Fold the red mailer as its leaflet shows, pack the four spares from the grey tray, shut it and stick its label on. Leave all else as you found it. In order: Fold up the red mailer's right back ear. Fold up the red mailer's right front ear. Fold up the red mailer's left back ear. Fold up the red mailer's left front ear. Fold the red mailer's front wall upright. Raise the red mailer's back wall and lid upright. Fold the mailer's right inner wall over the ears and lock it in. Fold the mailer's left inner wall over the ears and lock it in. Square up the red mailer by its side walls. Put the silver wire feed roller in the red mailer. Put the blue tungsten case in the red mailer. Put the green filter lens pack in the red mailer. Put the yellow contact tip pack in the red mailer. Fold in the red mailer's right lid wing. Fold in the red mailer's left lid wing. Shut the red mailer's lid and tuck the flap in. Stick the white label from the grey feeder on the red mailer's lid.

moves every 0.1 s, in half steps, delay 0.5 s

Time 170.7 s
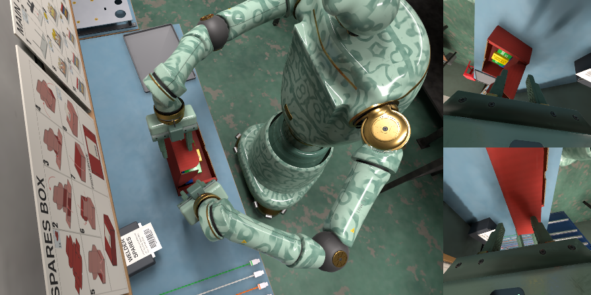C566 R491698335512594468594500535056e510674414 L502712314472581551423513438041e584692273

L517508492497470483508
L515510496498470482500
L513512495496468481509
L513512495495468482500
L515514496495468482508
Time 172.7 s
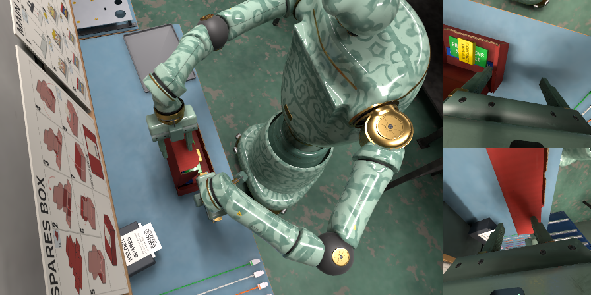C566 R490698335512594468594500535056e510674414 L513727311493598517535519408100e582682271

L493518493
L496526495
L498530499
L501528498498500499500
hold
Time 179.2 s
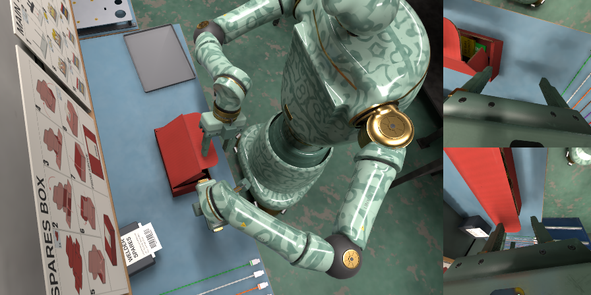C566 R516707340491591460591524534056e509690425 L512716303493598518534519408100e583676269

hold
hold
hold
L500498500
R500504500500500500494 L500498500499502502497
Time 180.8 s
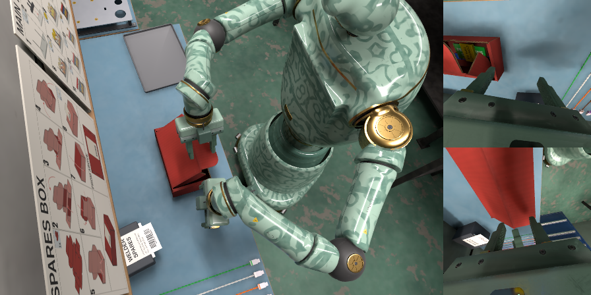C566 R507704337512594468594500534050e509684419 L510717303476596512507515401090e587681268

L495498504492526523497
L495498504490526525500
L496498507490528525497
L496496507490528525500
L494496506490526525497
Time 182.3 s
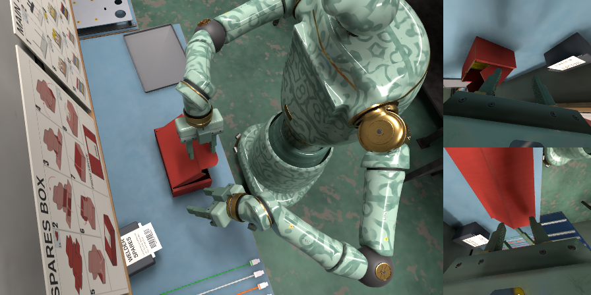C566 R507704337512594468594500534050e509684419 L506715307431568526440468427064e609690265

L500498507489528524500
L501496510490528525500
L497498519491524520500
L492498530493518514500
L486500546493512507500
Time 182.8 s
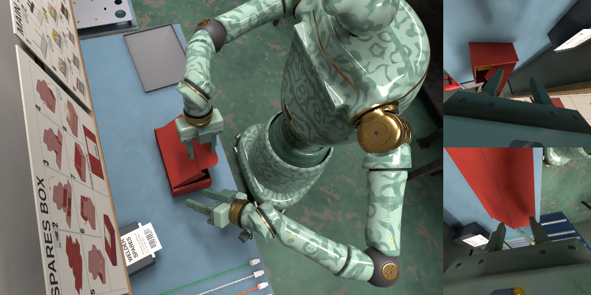C566 R507704337512594468594500534050e509684419 L505715309426555539433448447057e614691265

L481500560494510501500
L478500565494508498500
L481500560492508497470
L488498540
L493494517
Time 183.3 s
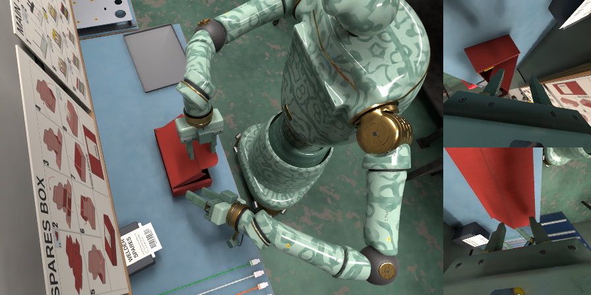C566 R507704337512594468594500534050e509684419 L504714313427545552435432467054e614694267

L498496503
hold
hold
L500498500500500500490
L500498500500500500490
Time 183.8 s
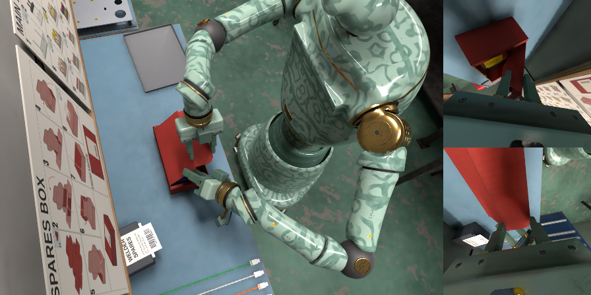C566 R507704337512594468594500534050e509684419 L499715327431548554432430476024e603699270

L502500501500500500492
L502500501500500500493
hold
L500498500500500500495
hold
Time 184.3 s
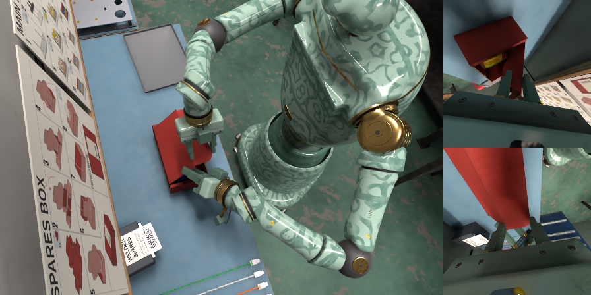C566 R507704337512594468594500534050e509684419 L498714328431548554432430476017e602700270

hold
R500500500 L502502501
R500510500498500506500
R503520499495500511496
R502518501492500519500
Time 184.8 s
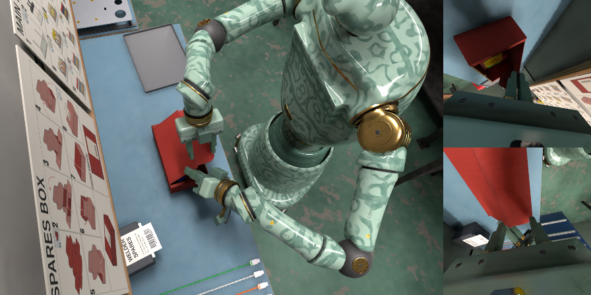C566 R507704337512594468594500534050e509684419 L498714328431548554433430476004e602699270

R502512501491500528495
R500510500489500531500e507534514
R500508500488500533497
R498510499488500533500
R498510499489500531500
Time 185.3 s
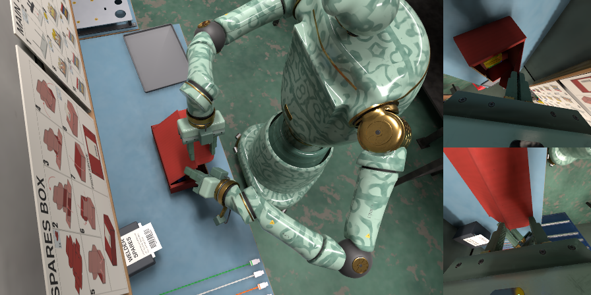C566 R507707337507594466594506534046e510686420 L498714328431548554433430476003e602699270

R498510499489500531500
R497508498490500529500 L500500500503498499537
R498506499493500517500 L503506495
R500502500498500506497 L507510486501498498500
R500500500500500500500 L519508457493492496500
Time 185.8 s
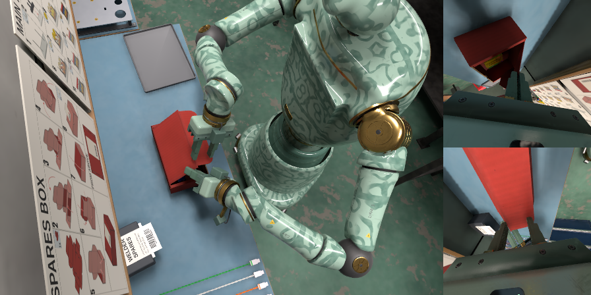C566 R507710337479587456587537531040e511694424 L498714328431548554433430477003e602699270

R500500500 L527506434487484494500
L520504446495478487500
L507500471505474482500
L500500486509472480500
L501500488510472478500
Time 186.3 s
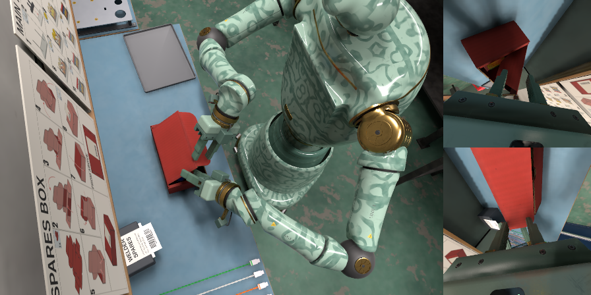C566 R506711336465580451580553529037e512699427 L499716325430549553433430476040e603699270

L502500489510472478500
L502500489509472480500
L501500488511472481500
L501500488512472479503
L503500488510470478500
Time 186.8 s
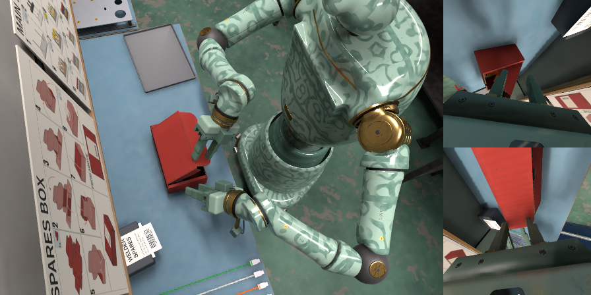C566 R506711336465580451580553529037e512699427 L503717315429560537430441460040e609694267

L502502489510470478507
L502502489510472478500
L502502489510472478506
L504502491509472480500
L504504491509472480507
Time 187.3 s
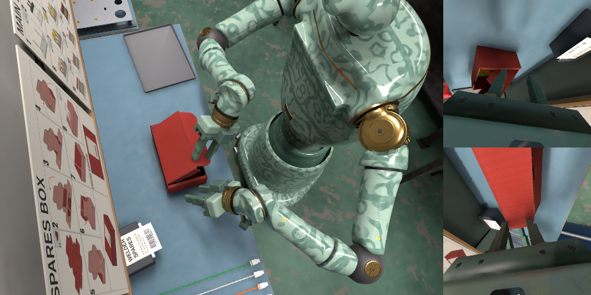C566 R506711336465580451580553529037e512699427 L503717311433570525434460437043e604692267

L504504491509472480500
L504504491510472478506
L503506492512472479500
L503508492512472479507
L503510495509472480500
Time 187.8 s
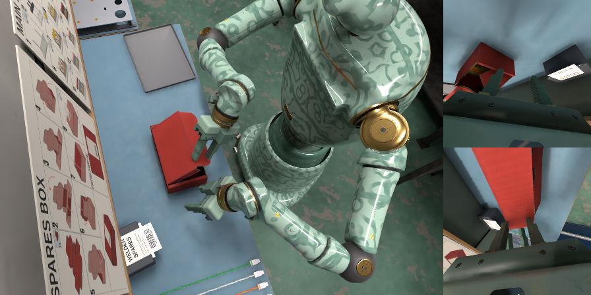C566 R506711336465580451580553529037e512699427 L504718309443581516447479418063e598690267

L504508498509472480507
L503508499510472478500
L504510501510472478507
L504510501510472478500
L503510502511472481506
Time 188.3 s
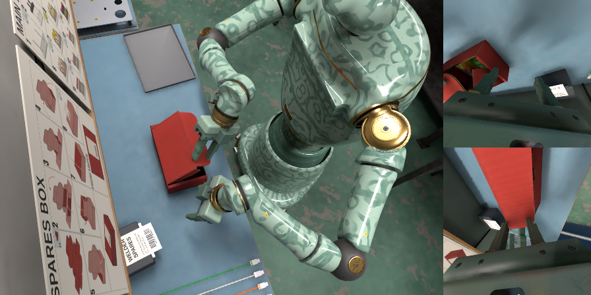C566 R506711336465580451580553529037e512699427 L504720306456589511468497405076e592688268

L503508502511472481500
L505508503510472478504
L504508505510472478500
L504508505508474481500
L502504504505484489500
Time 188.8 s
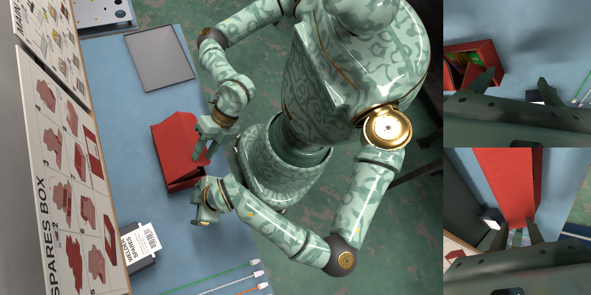C566 R506711336465580451580553529037e512699427 L505723306472595511495510401096e585685270

hold
hold
L502506504503490492500
L503514507507482486500
L501510506507486490500
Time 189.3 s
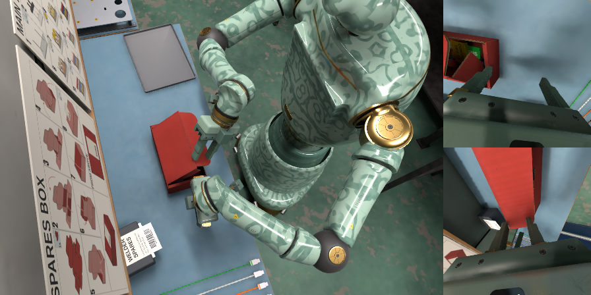C566 R506711336465580451580553529037e512699427 L506725307487598515522517404100e580683272

hold
hold
hold
hold
L490500508
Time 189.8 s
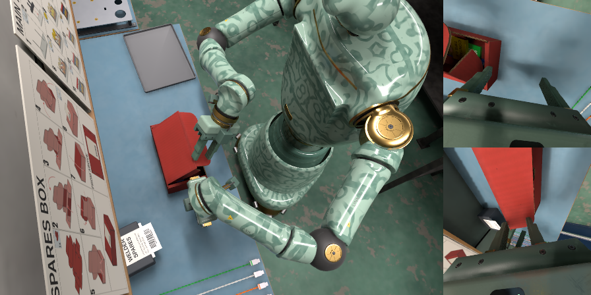C566 R506711336465580451580553529037e512699427 L506727308493598517532519407100e578683273

L481504514500502500500
L482510512
L487518508500502500500
L495526504
L499530502
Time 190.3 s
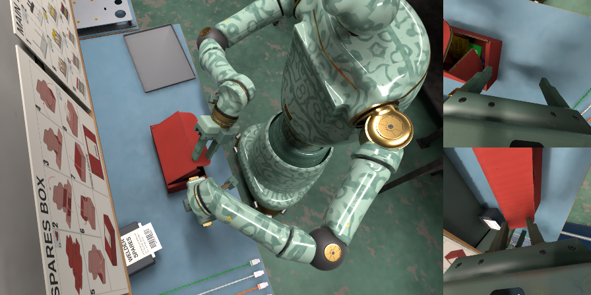C566 R506711336465580451580553529037e512699427 L506727308493598518533519408100e577683273

L501528498
hold
hold
hold
R492506497499502502500
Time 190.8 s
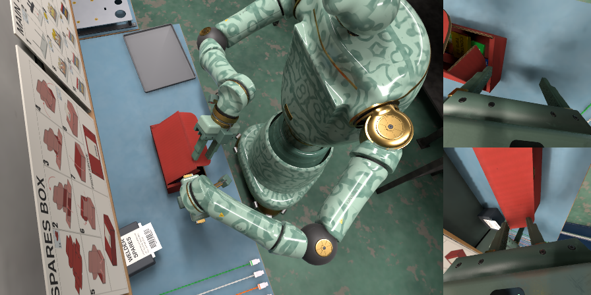C566 R507711337465580451580553529037e512699427 L502730310492598519532521407100e574685276

R488514497499502504500
R485518497498502506500
R482518498497502508500
R479520498497502512500
R478520500495502514500
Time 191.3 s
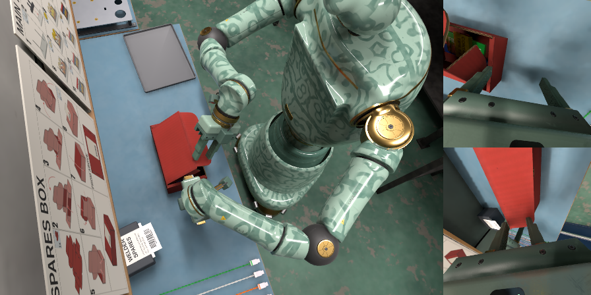C566 R507711337465580451580553529038e512699427 L502731310491597522532524408101e575686276

R476522500495502514500
R478524500496500517500
R488526499494500520500
R498530503492500523500
R498530503493500522500
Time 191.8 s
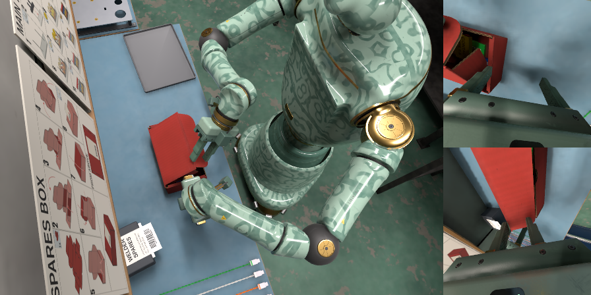C566 R505714336458575449576560526037e513702428 L502731310491597522532524408101e575686276

R498526503493500517500
R494518501496500509500
R493510500 L507524500491504492500
hold
hold
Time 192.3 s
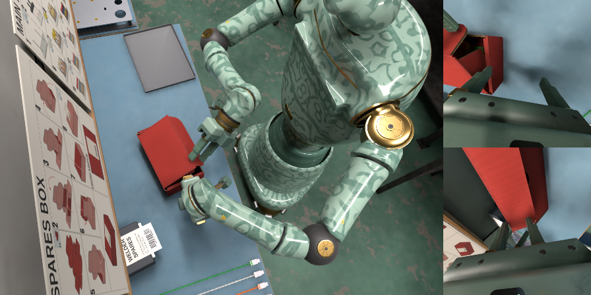C566 R503719338445563445563574522037e514707433 L502731310490597521533524409101e575686276

R492496497502490497508
R493488496503480495515
R493484496503476495500
R496480495504478493500
R494480494507486490500
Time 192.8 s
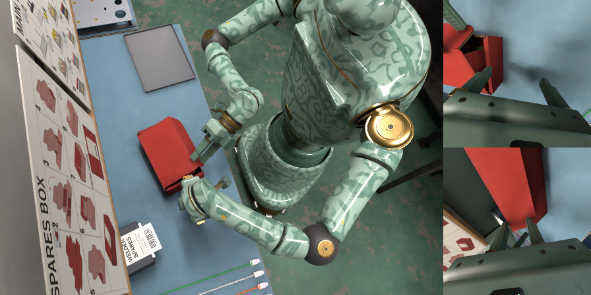C566 R504721338442558443558579520037e515710436 L502731310490597521533523408101e575686276

R488480492509494487500
R483486489507498486500 L508524498
R481496489506500487494
R484506492
R487512494500500500500
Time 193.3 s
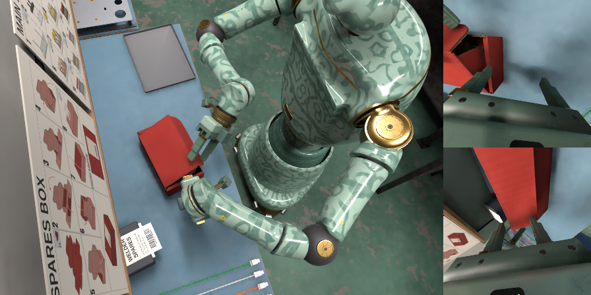C566 R503717338455562436558575532052e511704439 L501731310490597521533523408101e575686276

R492512494
R495506497
R498502499499500502500
hold
hold
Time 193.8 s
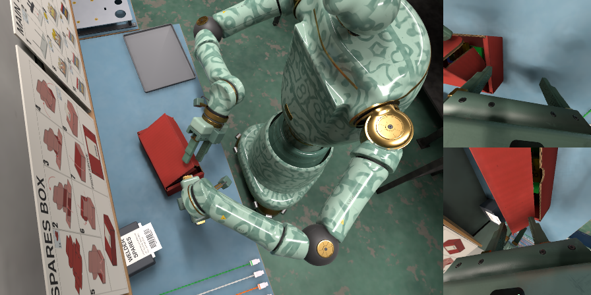C566 R500716336462569439565567536046e509699437 L502731310490597521533523408101e575686276

hold
R500512500497500505495
R503522502495500511491
R503528502492500516500
R504526501488500518500
R503516499491500513500
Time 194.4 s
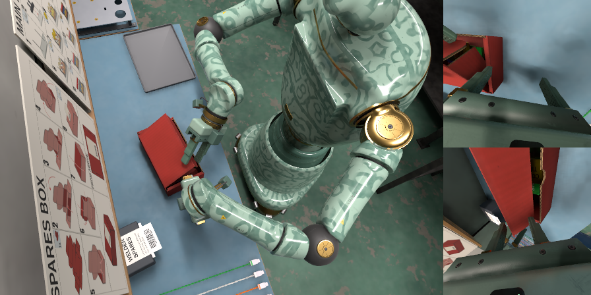C566 R499717335462569438564568536046e509700437 L502731310490597521533523408101e575686276

R500506500
R498500499500500500497
hold
hold
hold
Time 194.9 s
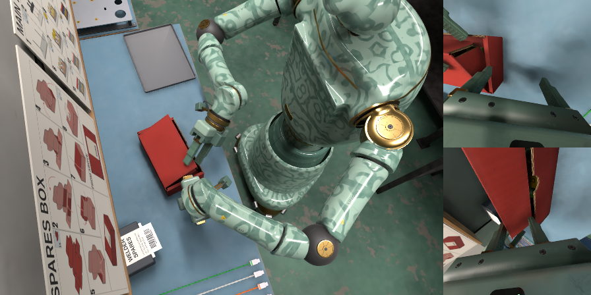C566 R500722336455561434556576532042e512706440 L502731310490597521533523408101e575686276

R500500500508500488500
R503500502515500474500
R503502502520500467500
R505504503520500467511
R507506504520500467500
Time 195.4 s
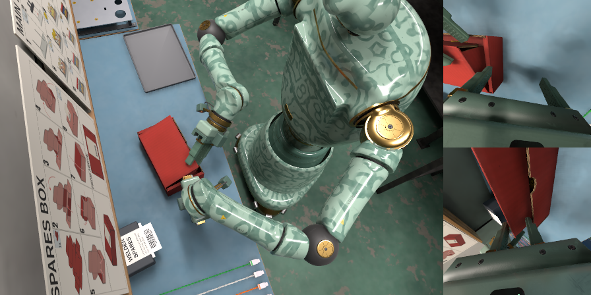C566 R501723336454559434555577531035e512706441 L502731310490597521533523408101e575686276

R511510505520500467511
R513512506516500472500
R514518507512500479503
R513522506508500488500
R508524506503498495500 L507520500
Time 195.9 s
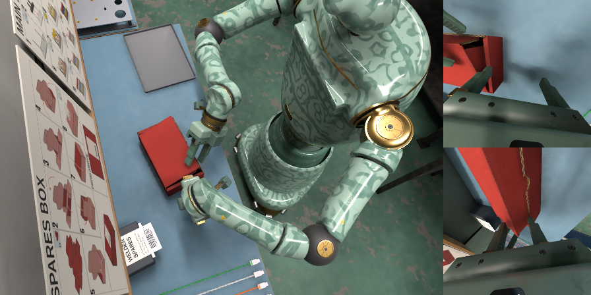C566 R502723337471577444571557541046e510701437 L502731310490597521533523408101e575686276

R503524502 L508500498
R502522501 L507478497
R500518500 L507464493
R502516501 L509460487
R502510501 L511464483
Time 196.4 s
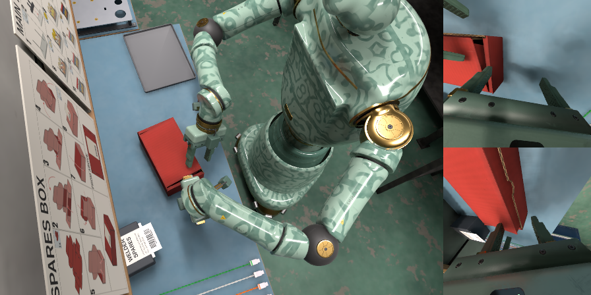C566 R505727339486587452580538546058e509698434 L502731310490597521533523408101e575686276

R501500503 L510464482
R497462508 L510466482
R494426513 L510468485
R496438509 L508478491
R499476504
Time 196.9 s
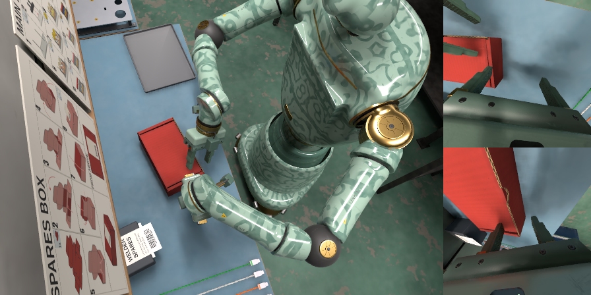C566 R505732339487587452580538546058e510701435 L503724308493598518532519407100e574681275

hold
hold
R488498507503502499500 L502496494490510508500
R477498516506502502500 L503494488482522517500e514510493
R472498520506502502500 L504492483478526519500e517512492
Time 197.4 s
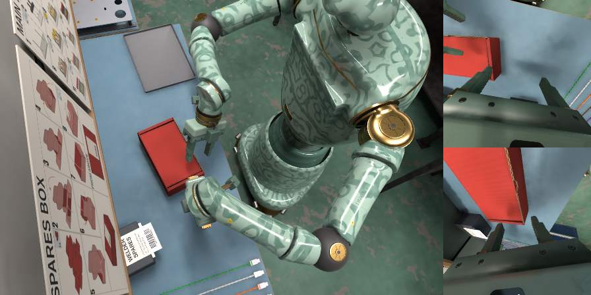C566 R505721341487587452580538546058e507694435 L506716305493598518532519407100e576676273

R472498520506502502500 L502492482479526517500
R472498520506502502500 L501492484479526517500
R472498520507502500494 L501492484476526518500
R472496520507502500500 L500490483476526518500
R472496520508502503495 L500492483479526517491
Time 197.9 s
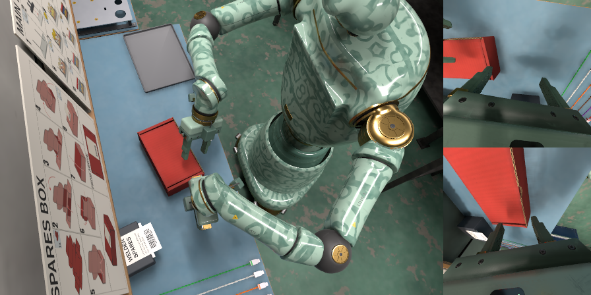C566 R501721343486588455581537547058e506693436 L506716303487599510521513403100e578677272

R471498521508502503500 L500492483479526517500
R472498520506502502493 L500494483478526519489
R472498520506502502500 L497494483478524519500
R474498521506502502489 L494494484479524517490
R474498521506502502500 L492494483479526517500
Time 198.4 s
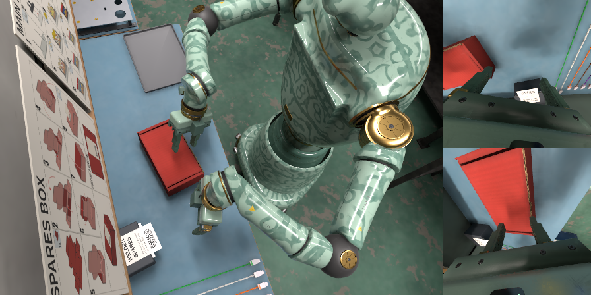C566 R493720348485591461581534547047e505690438 L506713298472596494496493400099e583679270

R472496520507502500490 L491496484478526519489
R472496520507502500500 L491498484478526519500
R472496520506502502493 L490498486478526519489
R471498521508502503500 L489498488478526519500
R472498520508502503496 L488498489478526519492
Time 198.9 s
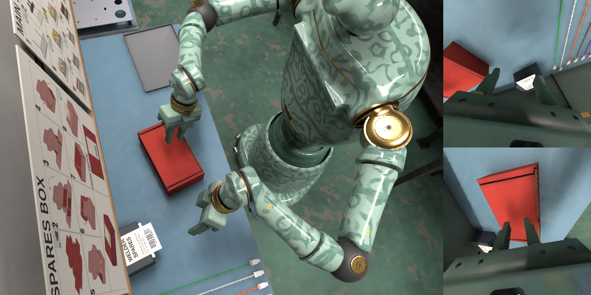C566 R486720353483593466581533548029e503687441 L505712293454587484476470408070e590682267

R473496518506502502500 L488500489479526517500
R472496520506504502495 L488502489479526517500
R471496521506502502500 L487500491478526519500
R474498521506502502500 L487500494478524519500
R474496521506502502500 L486502495478526519500
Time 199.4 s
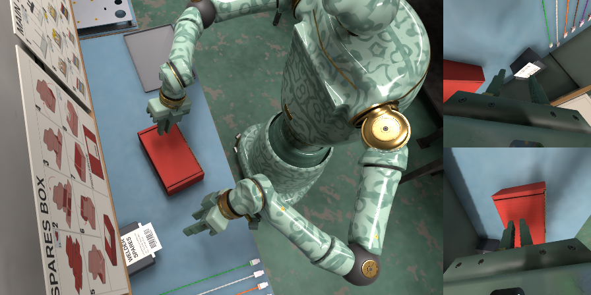C566 R478719359481594473582530549005e502685442 L502711289435574480462447424040e598685266

R472496520506502502500 L486504495478526519500
R472496520507502500500 L487502494478526519500
R472498520509502501500 L488502497479526517500
R472498520508502503500 L488502497479526517500
R475496519506502502500 L488502499479524517500
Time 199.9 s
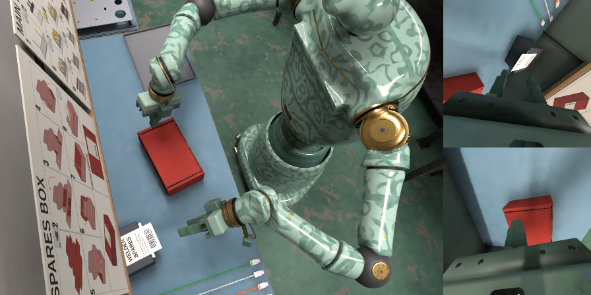C566 R470718364480596479583528548000e502682443 L498712287420558484457426447040e606687265

R484496513 L493502500488516511500
hold
hold
hold
hold
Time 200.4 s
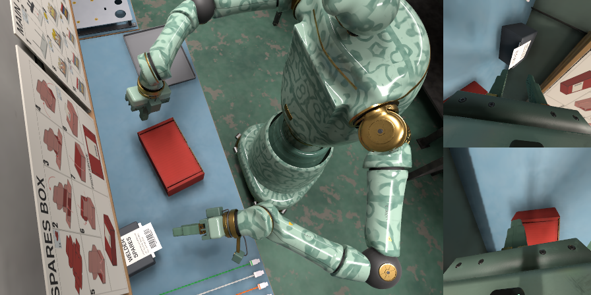C566 R463718369478597486583526549000e501680442 L494713286409541494461411475040e611687264

hold
L502498501
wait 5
R502498501
hold
hold
L477528502492500516500
L454554500484500528500
L442558497484500528500
R500498500 L442540493488500521500
L450524493494500513500
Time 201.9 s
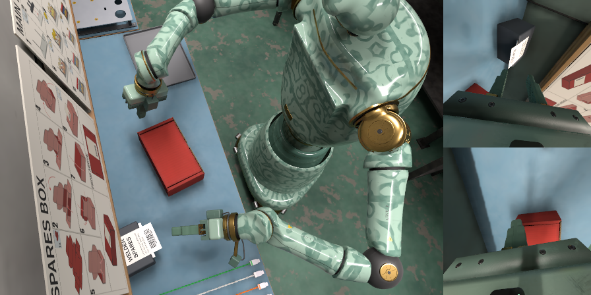C566 R461718371478597487583525549000e501679443 L493713286408538497463409479040e612688264

L461510493
L477500494
hold
hold
L502498501500498500460
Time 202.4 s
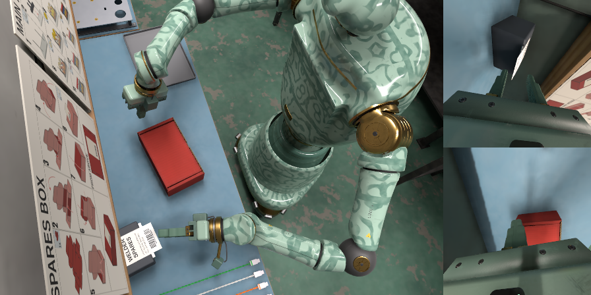C566 R461718371478597487583525549000e501679443 L482723285402521495480403489040e606705272

hold
L502500501500500500500
hold
hold
hold
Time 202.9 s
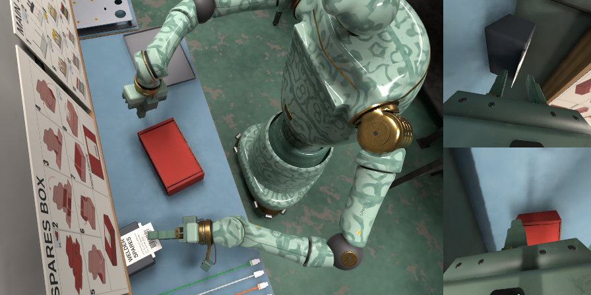C566 R461717371478597487583525549000e501679443 L476724283402518494482402490040e601707275

L508488503
L513470509
L521446526
L523438544
L525452567
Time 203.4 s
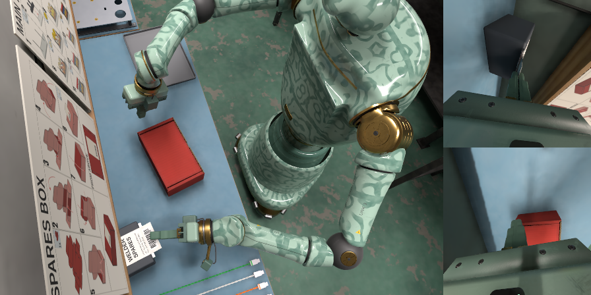C566 R461717371478597487583525549000e501679443 L476724283402518493483402490000e601708275

L525474584
L526488594
L526490594
L527492593500498500500e480536530
L525492592e477540535
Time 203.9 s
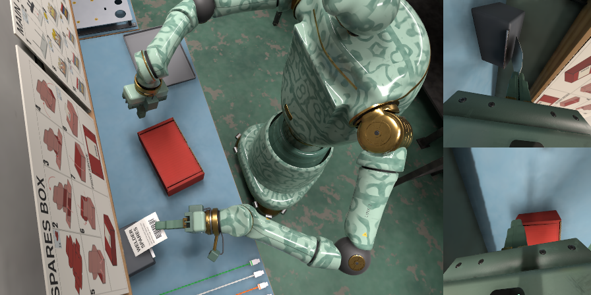C566 R461717371478597487583525549000e501679442 L480713290402519494482402490000e603703272

L526492594e474546543
L524494593e474548550
L522494592499498502500e470548559
L518496594e467548567
L506504591e465544573
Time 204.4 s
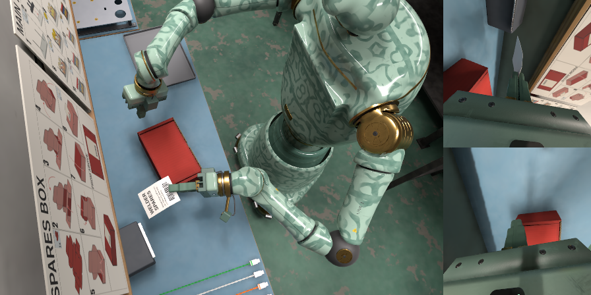C566 R461717371478597487583525549000e501679443 L488711315402519493482402490000e601710277

L491514585e462538574
L481518571502500501500e466526564
L478518555e473514547
L487512530500500500500
hold
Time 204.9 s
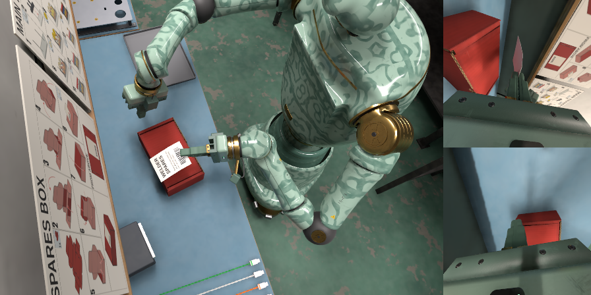C566 R461717371478597487583525549000e501679443 L493710340402519492482402490000e593723292

hold
hold
L500512500
R503500495 L498524499
R518504459 L500530500
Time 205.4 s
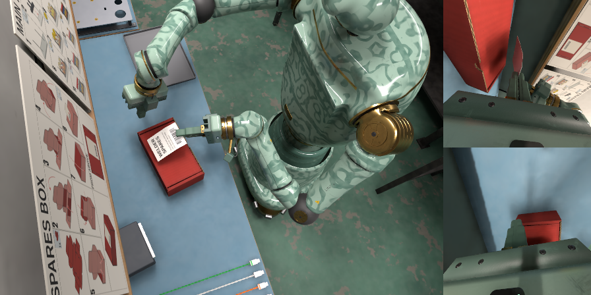C566 R461717371478597487583525549000e501679443 L489714355402518491483402490000e585729306

R534508421 L502532501
R542510403 L504532501
R541512407 L506526502
R532524427 L505514503
R521538451
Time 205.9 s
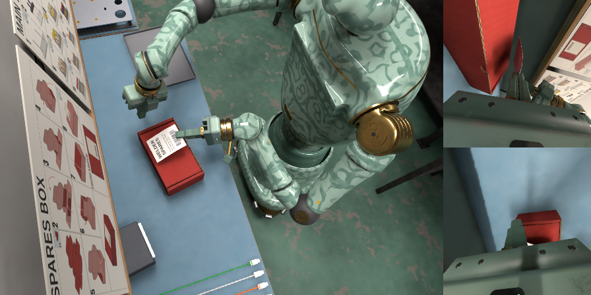C566 R462718369478597487584525549000e501679442 L488717354402518491482402490000e586730306

R511540476499500502500
R504532493 L502500501500500500510
R502518501 L503498502
L507498504501500498500
L524500514504502493500
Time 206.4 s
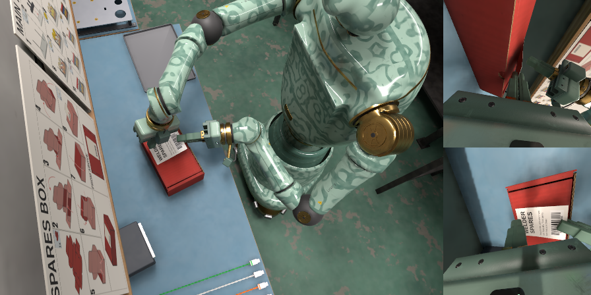C566 R471723347479597487584525549000e507679422 L489724355402518491483402490000e589731306

L540502522507500486500
L544510525510500482500e517516518
L538520518511500483500e517512514
L517532504511500483500
L494538491508500484500
